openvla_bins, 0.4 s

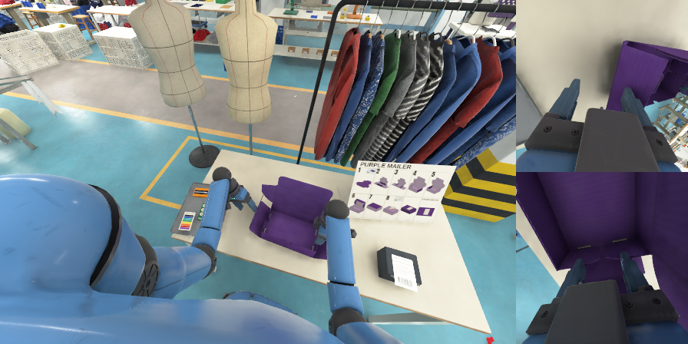R 269 271 810, 0 63 78, 37 -73 58, 61. L -50 169 885, 43 68 59, 82 -3 -57, 72. Camera 882, 0 -63 -78

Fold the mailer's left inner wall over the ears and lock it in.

128 128 128 128 128 128 168 180 152 125 111 159 104 164
